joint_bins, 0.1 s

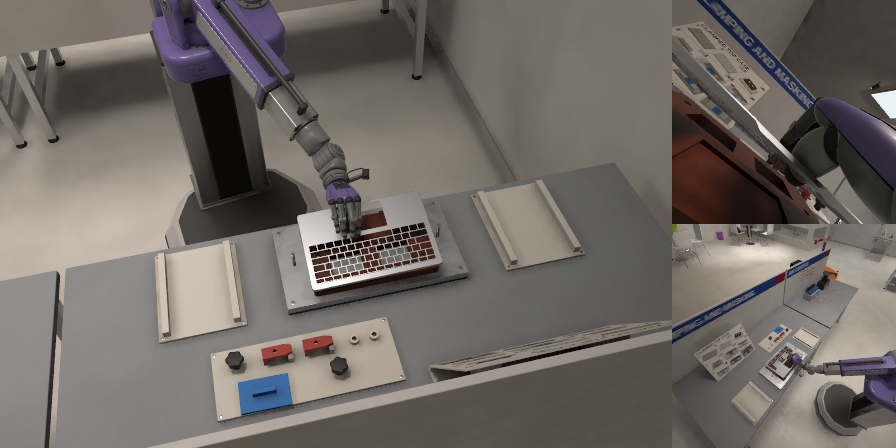R joints -21 63 96 50 39 -48, 757 166 88, 79 -16 -59, 60 -1 80, 0, tips 16 37 121, 20 49 119, 6 48 122, -12 45 119, -27 50 106. Torso joints 701. Base. Camera 1678 -183 1283, -62 20 -76, 36 93 -4

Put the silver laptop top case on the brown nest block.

128 128 128 127 127 128 1 128 128 128 128 128 128 128 128 128 128 128 128 128 128 128 128 128 128 128
